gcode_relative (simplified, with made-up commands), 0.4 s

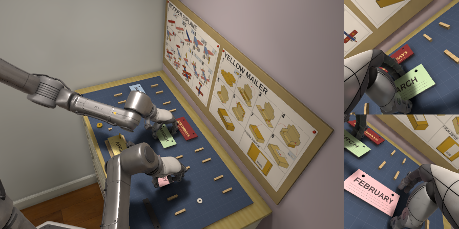R 545 -188 49, 0 0 -100, 99 -16 0, 66, tips 12 10 134, 26 92 136, 7 92 135, -11 44 71. L 667 6 25, 0 0 -100, -99 15 0, 55, tips 13 -14 134, 26 -85 135, 7 -86 135, -11 -44 69. Base. Camera 223 -576 868, 45 55 -70, 81 -58 7

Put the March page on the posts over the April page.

T1 G91 G1 X0.0 Y0.0 Z0.0 A0.0 B0.0 C0.0 S66.4
T2 G91 G1 X-18.7 Y16.8 Z28.8 A0.0 B0.0 C0.0 S51.2
T2 M100 (index) 0.0 1.6 0.2
T2 M100 (middle) 0.0 1.0 -0.1
T2 M100 (ring) 0.0 0.0 -0.9
